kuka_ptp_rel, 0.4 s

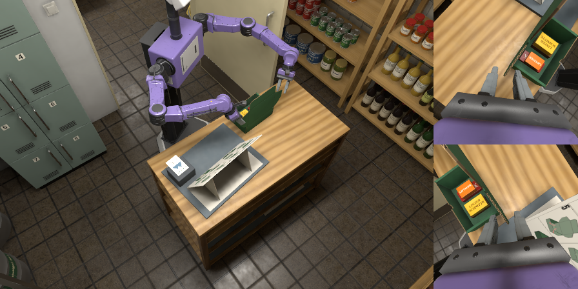R joints 102 61 76 111 72 63 -11, 556 -187 1050, 39 33 -86, 69 -73 3, 37. L joints 93 23 81 46 100 87 -95, 680 124 1049, 6 -51 -86, -100 -6 -3, 34. Torso joints 816. Base. Camera 980 -1237 2583, -26 46 -85, 89 46 -2

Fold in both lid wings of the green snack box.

R: PTP_REL {A1 -1.87, A2 -3.92, A3 -0.49, A4 1.68, A5 -10.10, A6 -0.87, A7 15.16}
L: PTP_REL {A1 -1.15, A2 5.28, A3 0.62, A4 13.12, A5 -1.56, A6 -10.54, A7 15.30}
SET_torso({t1 -1.3})
